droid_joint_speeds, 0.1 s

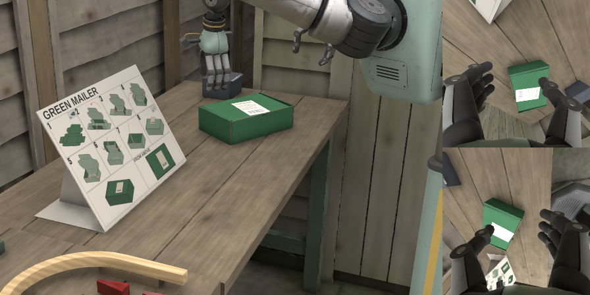R joints 129 43 -122 123 -62 11 -29, 503 -176 230, 21 12 -97, -93 -28 -24, 79, tips 0 -49 145, 23 48 146, 0 48 147, -23 47 147. L joints 119 41 -115 107 -71 12 -47, 558 209 219, 16 -6 -98, 92 -36 18, 80, tips 0 50 145, 23 -48 147, 0 -49 147, -23 -48 147. Torso joints 726. Base. Camera -632 1334 702, 66 -65 -39, -70 -71 1

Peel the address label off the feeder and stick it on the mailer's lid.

[0.28, 0.08, -0.12, 0.04, -0.27, 0.26, 0.10, 0.37, 0.000, 0.000, 0.000, 0.000, 0.000, 0.000, 0.000, 0.000, 0.000, 0.000, 0.000, 0.000, 0.23, 0.37, -0.04, 0.02, -0.17, 0.17, -0.65, 0.36, 0.000, 0.000, 0.000, 0.000, 0.000, 0.000, 0.000, 0.000, 0.000, 0.000, 0.000, 0.000, -0.007, 0.000, 0.000, 0.00]
